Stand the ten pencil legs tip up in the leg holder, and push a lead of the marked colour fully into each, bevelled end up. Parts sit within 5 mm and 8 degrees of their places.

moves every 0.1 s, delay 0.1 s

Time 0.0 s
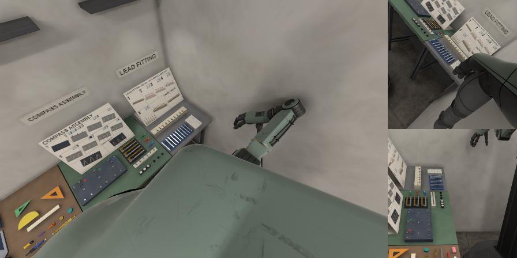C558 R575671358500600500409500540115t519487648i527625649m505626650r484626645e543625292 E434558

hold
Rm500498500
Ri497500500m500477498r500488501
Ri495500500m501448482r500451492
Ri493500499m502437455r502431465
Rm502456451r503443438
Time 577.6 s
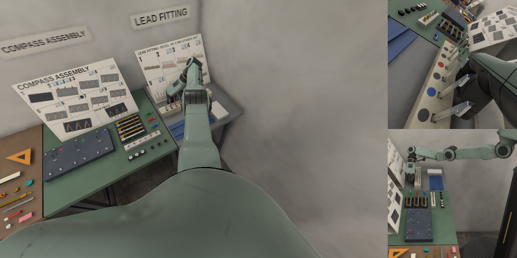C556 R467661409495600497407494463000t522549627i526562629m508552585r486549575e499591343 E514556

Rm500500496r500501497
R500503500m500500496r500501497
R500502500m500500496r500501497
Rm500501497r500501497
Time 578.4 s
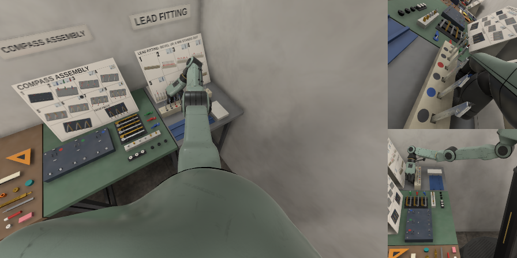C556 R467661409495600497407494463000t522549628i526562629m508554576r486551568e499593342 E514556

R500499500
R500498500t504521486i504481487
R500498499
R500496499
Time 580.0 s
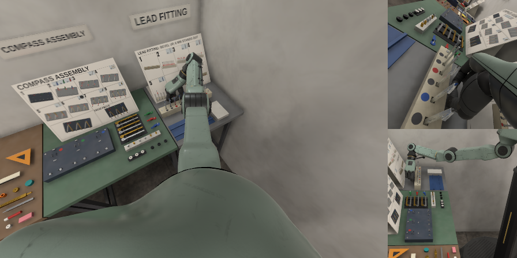C556 R467655409494600497407494463000t522549628i526562629m508554576r486552567e499594341 E514556

R498484502
R498487502
R499490502
R499495501
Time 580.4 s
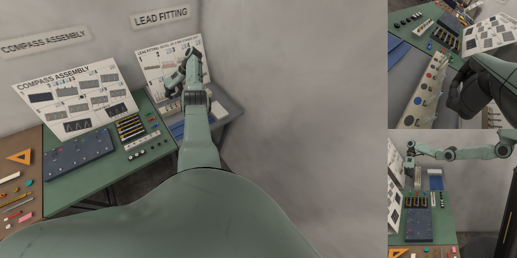C556 R467648410495600497407494463000t522549628i526562629m508554576r486552567e498592342 E514556

hold
R500500500
hold
R500499500
R500495500e500494501
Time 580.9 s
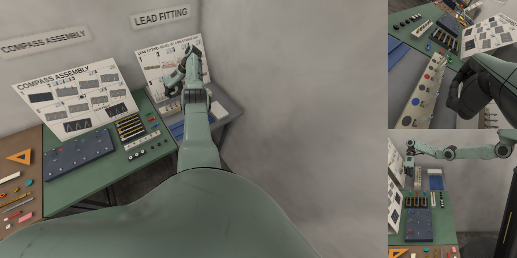C556 R466647410494600497407494463000t522549628i526562629m508554576r486552567e498590343 E514556

R500488500e500486501
R500480500e500479501
R500475499e500477500
R500472499e500477500
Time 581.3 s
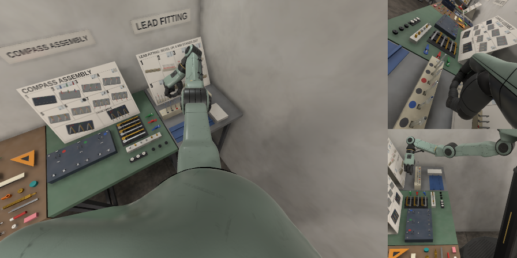C556 R466647410494600497407494463000t522549628i526562629m508554576r486552567e498591343 E514556

R500474500e500478500
R500476500e500477500
R500481500e500477500
R500488500e500480501
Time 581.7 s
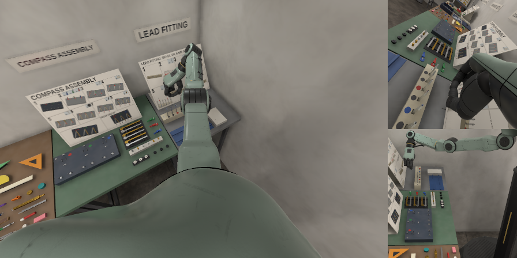C556 R466645410494600497407494463000t522549628i526562629m508554576r486552567e498591343 E514556

R500495500
hold
hold
hold
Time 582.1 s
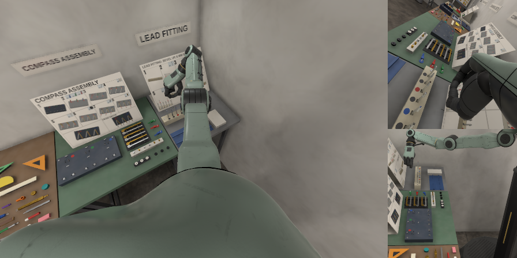C556 R466647410494600497407494463000t522549628i526562629m508554576r486552567e498590343 E514556

hold
R501498500501503501500
R502497500502506502500
R503498499504509502500
R503497499504512502500
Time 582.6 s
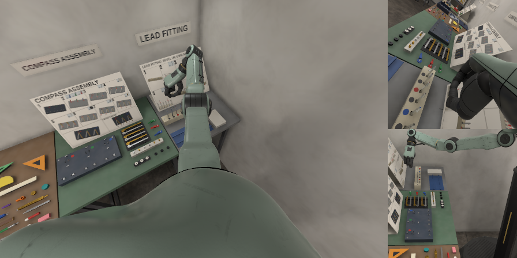C556 R467646410493600499406493467000t522549628i526562629m508554576r486552567e499596341 E514556

R502496499504513502500
R502495499505513503500
R503495499506516504500
R504495499507518504500
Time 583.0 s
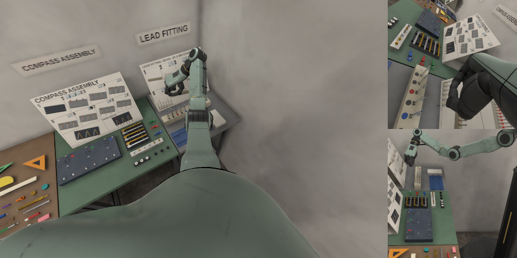C556 R467644411490599507402492485000t522549628i526562629m508554576r486552567e501611333 E514556

R504494498507520503500
R504494498508521502500
R504495498509521499500
R504497499509522497500
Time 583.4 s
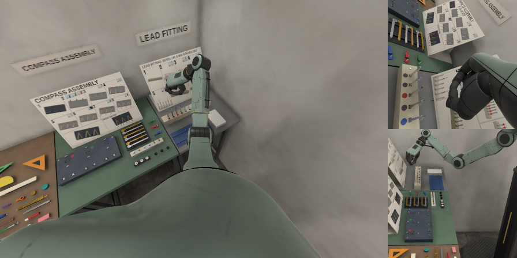C556 R469641411490597522402487513000t522549628i526562629m508554576r486552567e503627322 E514556

R503497499508522496500
R504497498508521496500
R504497498509521495500
R505497498509522495500
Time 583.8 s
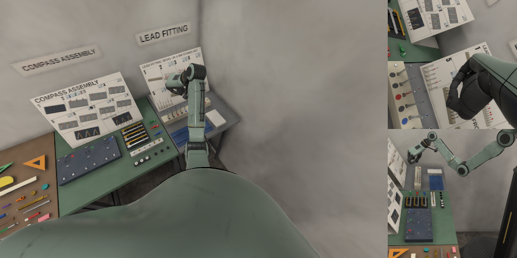C556 R472640411505594534411488543000t522549628i526562629m508554576r486552567e499637312 E514556

R504497499509522495500
R504497499509522495500
R504497499509521495500
R504497499508520495500
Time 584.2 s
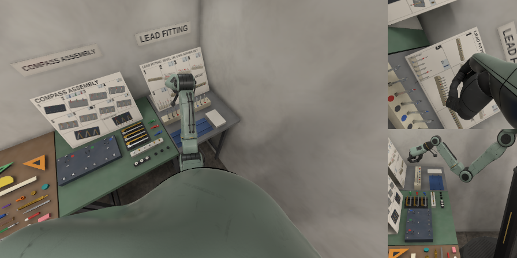C556 R474638410524588542429486569000t522549628i526562629m508554576r486552567e494644303 E514556

R502498499507516496500
R501498499505511497500
hold
hold
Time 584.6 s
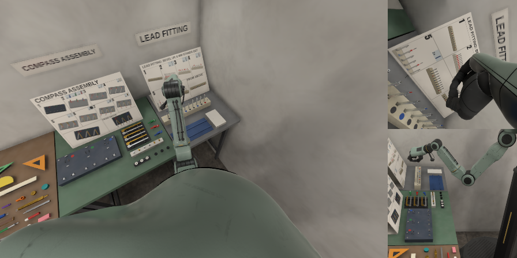C556 R476637410538582543447482583000t522549628i526562629m508554576r486552567e489647297 E514556

hold
hold
R499501502500504502500t504519488i504483489m500500501r500500501
R498502503500509504500t502509494i502493495m500498504r500498505
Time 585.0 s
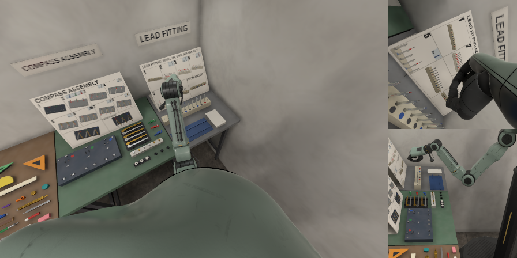C556 R476637410539582542448481583000t522549628i526562629m508554576r486552567e489647297 E514556

R495504505499516508500t500497499i499505500m500498511r500497509
R494506506498522511500t500492501i499509502m500497510r500500508
R493506507498524512500m500500508r500499507
R493506507499525513500i498505501m500501504
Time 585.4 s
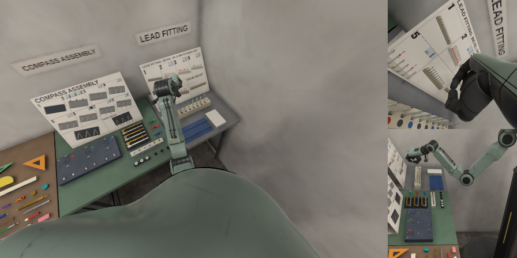C556 R474639412537588530475478594000t522544628i525568630m508551586r486550576e485645300 E514556

R493506506499526513500i499502500
R493506506499526512500
R493506507499525512500
R493507507498525513500
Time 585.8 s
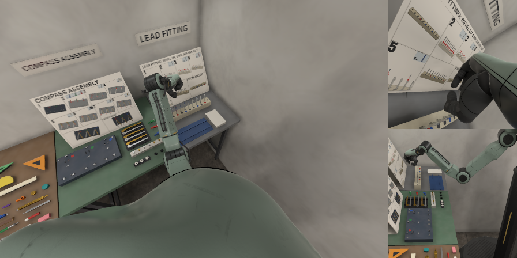C556 R471642414528595516517479596001t522541629i524571631m508552589r486548579e479640306 E514556

R493509506499525513500
R493513505500525512500
R492522504500525510500
R492529503501525509500
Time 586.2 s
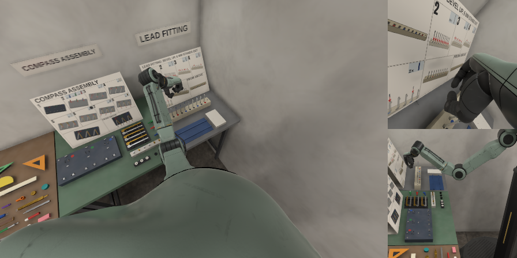C556 R467648416513599506556487582001t522541629i524572631m508552589r486548579e475633312 E514556

R492534503501522507500
R494536502501518506500
R496535502501510504500
R498531502501503501500
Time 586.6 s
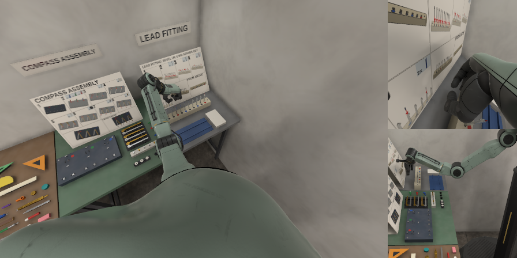C556 R464663417505600504579494561001t522541629i524572631m508552589r486548579e471628315 E514556

R499525501
R499518501
R499510501
R500503500
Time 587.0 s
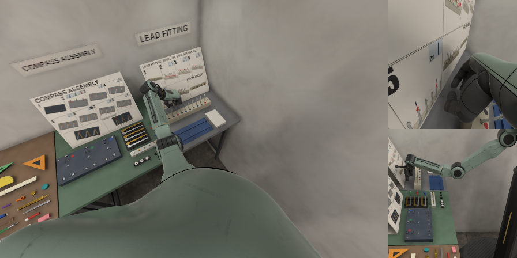C556 R463673418505600505580493560001t522541629i524572631m508552589r486548579e471629315 E514556

hold
hold
hold
R498502499499500501500
R495504497498500502500
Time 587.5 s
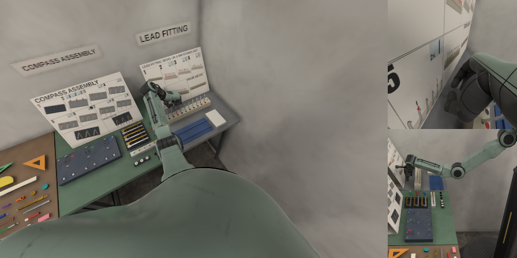C556 R463673418505600505580493560001t522541629i524572631m508552589r486548579e471629314 E514556

R493506496497500503500
R491507495496500503500
R493507497497500503500
R495507499
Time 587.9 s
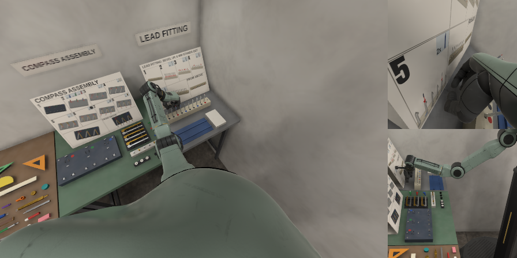C556 R460676416501600501580499560001t522541629i524572631m508552589r486548579e471628315 E514556

R497507500499500501500
R499505500
R500503500
hold
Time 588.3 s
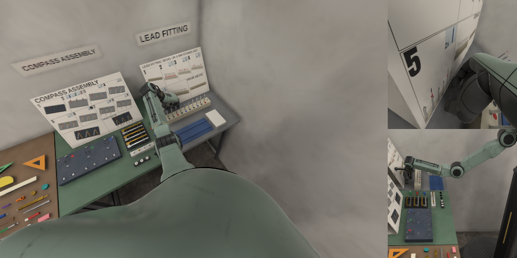C556 R458679416499600499580501560001t522541629i524572631m508552589r486548579e471628315 E514556

hold
hold
R500501500
R500502500
R500502500
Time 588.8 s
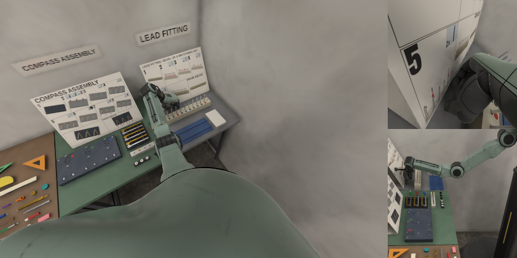C556 R458680416499600499580501560001t522541629i524572631m508552589r486548579e471628315 E514556

R501502500
hold
hold
hold
hold
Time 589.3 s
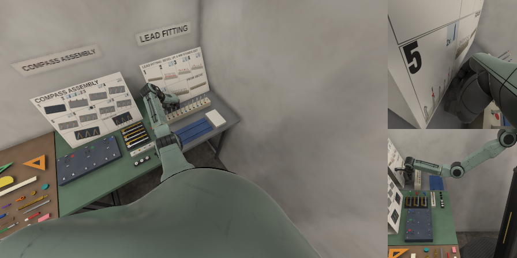C556 R459680416499600499580501560001t522541629i524571630m508552589r486548579e471628315 E514556

R501500498
R502500497
R503500498500499500500
Ri499500501
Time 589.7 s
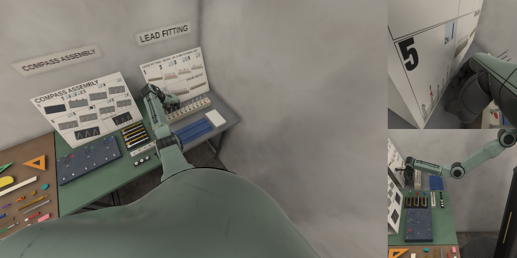C556 R459680415499600499580501561001t522541629i524571630m508552589r486548579e471629315 E514556

R502500499499498499500
R502501499
R502501499499498499500
R502501499
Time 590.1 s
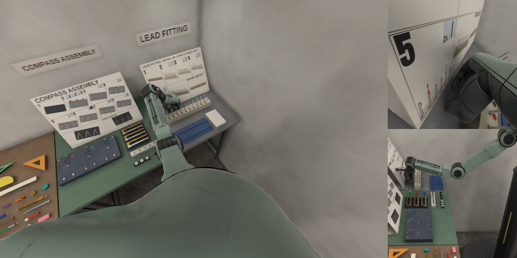C556 R460680415500600498578501563001t522541629i524571631m508552589r486548579e472630314 E514556

R502501499500498499500
R502501499499498499500
R502501499499498500500
R502500500500498500500
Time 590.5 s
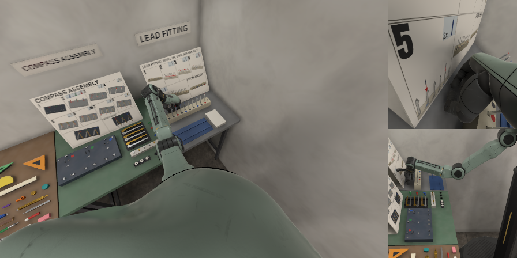C556 R461680414502600497576501565001t522541629i524571631m508552589r486548579e472630314 E514556

R501500500499498499500
R501500500499498499500i500501500
R502500500
R502500499500498499500
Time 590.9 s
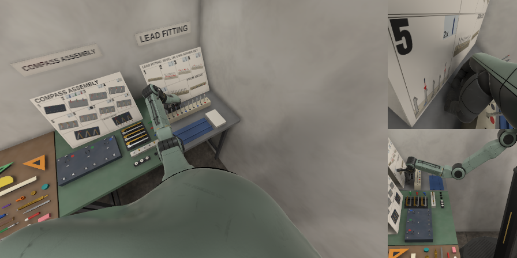C556 R462680414503600496574501567001t522541629i524571631m508552589r486548579e473631313 E514556

hold
hold
hold
R502496501
R503492501500501500500
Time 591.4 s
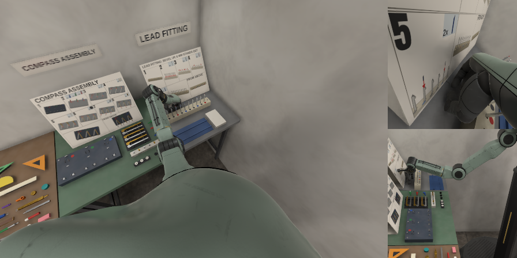C556 R462680414504600496573500568002t522541629i524572631m508552589r486548579e473632313 E514556

R503492502501503500500
R503495502503504500500
R503497502503505499500
R503497502503506499500
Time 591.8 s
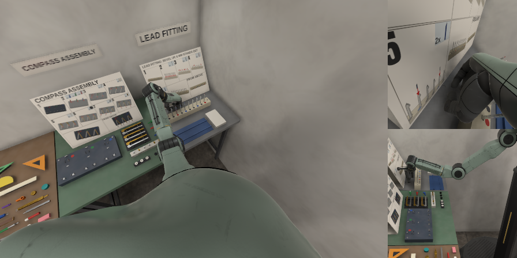C556 R463677415503600498575499566002t522541629i524572631m508552589r486548579e473631313 E514556

R503496502503506500500
R503497501503505500500
R503498501503504499500
R502498501502504499500
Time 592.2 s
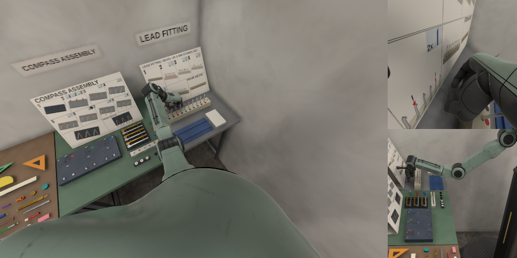C556 R465676416504600503581495559002t522541629i524572631m508552589r486548579e472630314 E514556

R501499501
hold
hold
hold
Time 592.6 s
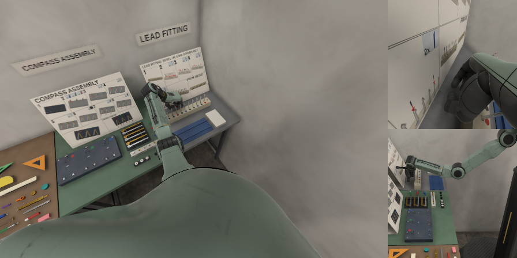C556 R465675416505600504583493556002t522541629i524572631m508552589r486548579e472630314 E514556

R498493499
R494486496
R487482490498499499500
R480482483495498497500
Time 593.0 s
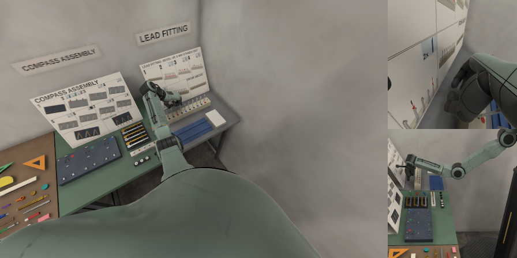C556 R463671415505600504583494556002t522541629i524572631m508552589r486548580e471630314 E514556

R474484479493498496500i500499500
R473488478493498495500
R478492482494498496500
R485495488495498498500
